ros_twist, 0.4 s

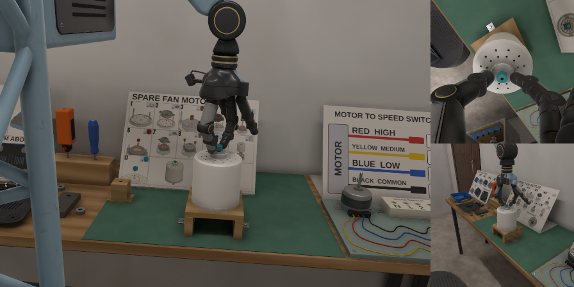R 564 -231 1007, -1 0 -100, 87 -49 -1, 24, tips 0 -25 176, 30 122 159, 0 23 179, -30 122 159. Base. Camera -286 -278 1285, 95 6 -32, 9 -99 6

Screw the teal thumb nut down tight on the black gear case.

twist: {linear: {x: -0.001, y: -0.004, z: 0.001}, angular: {x: 0.00, y: 0.00, z: 0.45}}
gripper: {position: 0.027}
thumb: {thumb_x: 0.000, thumb_y: 0.000, thumb_z: 0.000}
index: {index_x: 0.000, index_y: 0.000, index_z: 0.000}
middle: {middle_x: 0.000, middle_y: 0.000, middle_z: 0.000}
ring: {ring_x: 0.000, ring_y: 0.000, ring_z: 0.000}
cmd_vel: {linear: {x: 0.000, y: 0.000}, angular: {z: 0.000}}
